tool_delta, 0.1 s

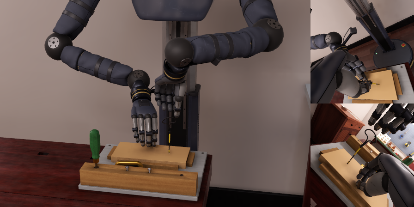R -16 615 1286, 6 92 -38, 14 -39 -91, 1, tips 15 39 124, 21 55 125, 4 55 125, -12 56 122, -27 58 110. L 53 492 1243, -1 100 0, 16 0 -99, 29, tips 15 -25 125, 21 -69 125, 4 -69 125, -13 -70 121, -27 -71 109. Base. Camera 652, 0 36 93, 100 1 0

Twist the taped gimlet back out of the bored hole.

R499495506501500500516t499484503i500500500m500499500r500500500l500501500 L501506500500501531499t500499500i500500500m500500500r500500500l499500500
